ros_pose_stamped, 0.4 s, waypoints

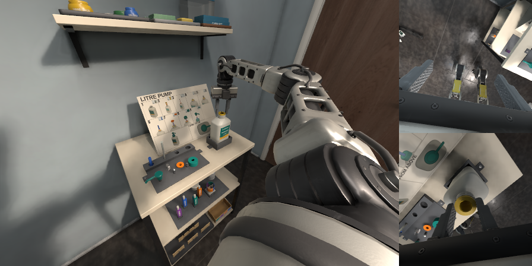R 411 -596 194, 0 0 -100, -69 -72 0, 37. L 477 139 333, 0 0 -100, 0 -100 0, 110. Base. Head -49 34. Camera 98 -67 470, 55 -63 -55, -76 -66 0
right_pose: {position: {x: 0.4109, y: -0.5960, z: 0.1941}, orientation: {x: 0.928, y: -0.372, z: -0.002, w: 0.000}}
right_gripper: {position: 0.0368}
left_pose: {position: {x: 0.4766, y: 0.1392, z: 0.3329}, orientation: {x: -1.000, y: 0.000, z: -0.001, w: 0.000}}
left_gripper: {position: 0.1100}
base: {forward: 0.0000, left: 0.0000, turn_left: 0.000}
head: {pan: -0.856, tilt: 0.588}

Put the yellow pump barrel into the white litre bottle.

right_pose: {position: {x: 0.4109, y: -0.5956, z: 0.1928}, orientation: {x: 0.928, y: -0.372, z: -0.002, w: 0.000}}
right_gripper: {position: 0.0478}
base: {forward: -0.0001, left: 0.0000, turn_left: 0.000}
head: {pan: -0.855, tilt: 0.588}
